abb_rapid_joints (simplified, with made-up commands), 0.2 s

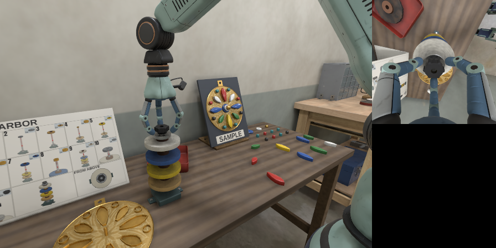R joints -30 17 97 -5 59 -133, 417 237 252, 0 0 -100, -97 26 0, 52, tips 0 -34 146, 30 17 146, -29 17 146. Torso joints 263. Base. Camera -69 425 440, 82 -46 -33, -49 -87 -1
MoveAbsJ [-29.8,17.2,96.9,-5.2,58.6,-132.6], v10, fine, tool0;
g_MoveTo 52.1;
Set_thumb [0.0,-34.0,146.4];
Set_index [29.8,17.1,146.1];
Set_middle [-29.4,16.7,146.5];
Set_torso [263.3];
Set_base [0.0,0.0,0.0];

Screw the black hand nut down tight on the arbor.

g_MoveTo 30.1;
Set_thumb [0.0,-23.0,146.4];
Set_index [19.8,12.1,146.1];
Set_middle [-19.4,10.7,146.5];
Set_base [-0.2,0.0,0.0];
